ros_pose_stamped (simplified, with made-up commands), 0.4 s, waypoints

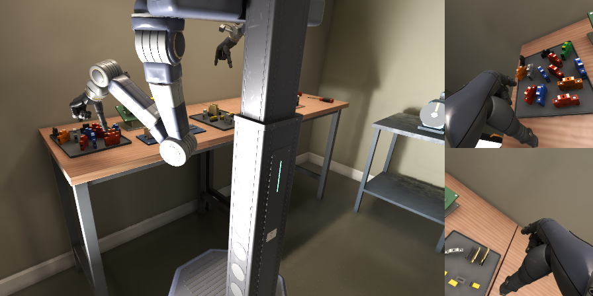R 525 -382 1096, 0 0 -100, 100 0 0, 72, tips 15 -12 123, 15 106 124, 6 44 75, -10 40 66, -21 39 60. L 401 319 937, 17 -4 -98, -90 -41 -14, 72, tips 15 12 123, 15 -106 124, 6 -44 75, -10 -40 66, -22 -39 60. Base. Camera -572 562 1235, 69 -61 -39, -65 -76 3
right_pose: {position: {x: 0.5253, y: -0.3821, z: 1.0959}, orientation: {x: -0.707, y: -0.707, z: 0.000, w: 0.001}}
right_gripper: {position: 0.0719}
right_thumb: {thumb_x: 0.0151, thumb_y: -0.0123, thumb_z: 0.1230}
right_index: {index_x: 0.0155, index_y: 0.1055, index_z: 0.1238}
right_middle: {middle_x: 0.0059, middle_y: 0.0438, middle_z: 0.0746}
right_ring: {ring_x: -0.0101, ring_y: 0.0403, ring_z: 0.0665}
right_little: {little_x: -0.0211, little_y: 0.0394, little_z: 0.0597}
left_pose: {position: {x: 0.4013, y: 0.3190, z: 0.9369}, orientation: {x: -0.837, y: 0.541, z: -0.083, w: 0.027}}
left_gripper: {position: 0.0720}
left_thumb: {thumb_x: 0.0151, thumb_y: 0.0123, thumb_z: 0.1230}
left_index: {index_x: 0.0154, index_y: -0.1055, index_z: 0.1238}
left_middle: {middle_x: 0.0062, middle_y: -0.0439, middle_z: 0.0748}
left_ring: {ring_x: -0.0102, ring_y: -0.0402, ring_z: 0.0663}
left_little: {little_x: -0.0217, little_y: -0.0390, little_z: 0.0601}
base: {forward: 0.0000, left: 0.0000, turn_left: 0.000}

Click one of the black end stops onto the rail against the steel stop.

right_pose: {position: {x: 0.5253, y: -0.3820, z: 1.0958}, orientation: {x: -0.707, y: -0.707, z: 0.000, w: 0.001}}
right_gripper: {position: 0.0716}
right_thumb: {thumb_x: 0.0149, thumb_y: -0.0120, thumb_z: 0.1231}
right_index: {index_x: 0.0157, index_y: 0.1056, index_z: 0.1242}
right_middle: {middle_x: 0.0058, middle_y: 0.0431, middle_z: 0.0752}
right_ring: {ring_x: -0.0102, ring_y: 0.0403, ring_z: 0.0667}
right_little: {little_x: -0.0208, little_y: 0.0393, little_z: 0.0596}
left_pose: {position: {x: 0.4348, y: 0.2999, z: 0.9485}, orientation: {x: -0.866, y: 0.496, z: -0.058, w: 0.024}}
left_gripper: {position: 0.0716}
left_thumb: {thumb_x: 0.0150, thumb_y: 0.0120, thumb_z: 0.1231}
left_index: {index_x: 0.0157, index_y: -0.1057, index_z: 0.1242}
left_middle: {middle_x: 0.0057, middle_y: -0.0430, middle_z: 0.0752}
left_ring: {ring_x: -0.0102, ring_y: -0.0404, ring_z: 0.0666}
left_little: {little_x: -0.0214, little_y: -0.0390, little_z: 0.0601}
base: {forward: -0.0002, left: 0.0001, turn_left: 0.000}
